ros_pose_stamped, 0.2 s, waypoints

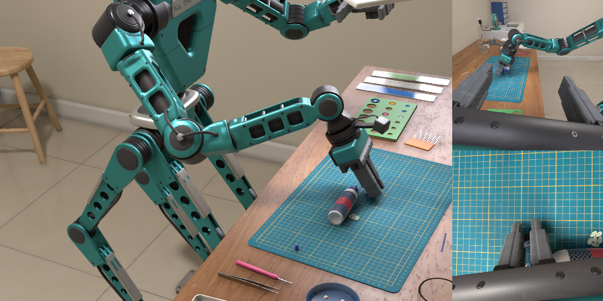R 632 -204 24, 50 5 -87, 10 -100 0, 14. L 465 191 246, 2 -100 -7, -98 -1 -18, 94. Camera 950 -1405 830, -42 76 -50, 89 46 -5
right_pose: {position: {x: 0.6319, y: -0.2039, z: 0.0236}, orientation: {x: -0.965, y: -0.048, z: -0.258, w: 0.012}}
right_gripper: {position: 0.0136}
left_pose: {position: {x: 0.4651, y: 0.1913, z: 0.2460}, orientation: {x: 0.475, y: -0.556, z: 0.528, w: 0.432}}
left_gripper: {position: 0.0940}

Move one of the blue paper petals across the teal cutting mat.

right_pose: {position: {x: 0.6319, y: -0.2039, z: 0.0326}, orientation: {x: -0.965, y: -0.047, z: -0.259, w: 0.012}}
right_gripper: {position: 0.0126}
left_pose: {position: {x: 0.4650, y: 0.1914, z: 0.2461}, orientation: {x: 0.475, y: -0.556, z: 0.528, w: 0.432}}
